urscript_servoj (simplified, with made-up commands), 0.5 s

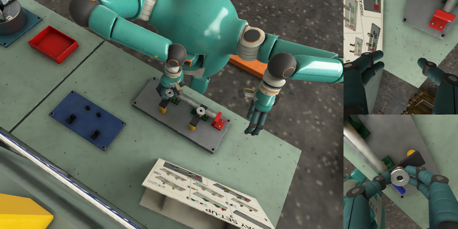R joints 138 46 -89 120 114 -75 141, 343 -1 976, 1 0 -100, 74 -68 0, 26, tips 0 -25 144, 12 16 146, -12 19 146. L joints 104 104 -45 131 -75 97 -117, 399 317 1078, 34 9 -94, -93 -10 -35, 63, tips 0 41 145, 12 -40 147, -12 -39 146. Torso joints 410. Camera 803 106 1766, -43 -7 -90, -36 93 9
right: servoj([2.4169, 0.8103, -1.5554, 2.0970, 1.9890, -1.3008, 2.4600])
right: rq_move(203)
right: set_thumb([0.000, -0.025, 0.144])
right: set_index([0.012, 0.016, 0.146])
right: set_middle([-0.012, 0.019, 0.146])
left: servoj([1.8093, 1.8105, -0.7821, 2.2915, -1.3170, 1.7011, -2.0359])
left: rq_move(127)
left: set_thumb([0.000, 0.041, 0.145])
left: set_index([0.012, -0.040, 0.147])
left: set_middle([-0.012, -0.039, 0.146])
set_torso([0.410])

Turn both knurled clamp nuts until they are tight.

right: servoj([2.4502, 0.8118, -1.5928, 2.1010, 2.0115, -1.2657, 2.7973])
right: rq_move(235)
right: set_thumb([0.000, 0.006, 0.129])
right: set_index([0.012, -0.009, 0.135])
right: set_middle([-0.012, -0.009, 0.134])
left: servoj([1.8100, 1.8122, -0.7813, 2.2933, -1.3156, 1.7007, -2.0349])
left: rq_move(125)
left: set_middle([-0.012, -0.040, 0.146])
